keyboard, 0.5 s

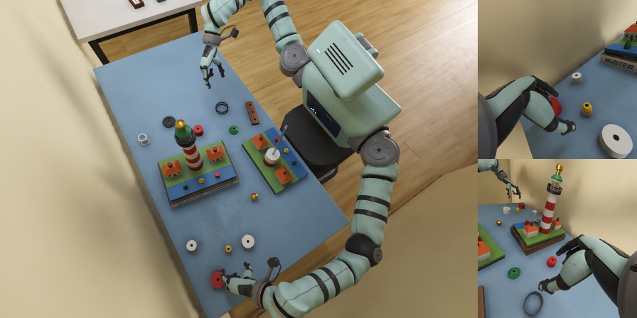R -56 618 577, 33 90 -28, -66 0 -75, 40, tips 13 3 105, 13 75 106, 5 37 62. L 22 729 -52, -12 88 45, 96 0 26, 39, tips 12 -4 104, 12 -75 105, 5 -37 63. Base. Camera 819, 4 92 39, 100 -5 0

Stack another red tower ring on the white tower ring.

L> a34 f26 s59 i2 q12 z8 thumb 0 4 0 index 0 -4 0
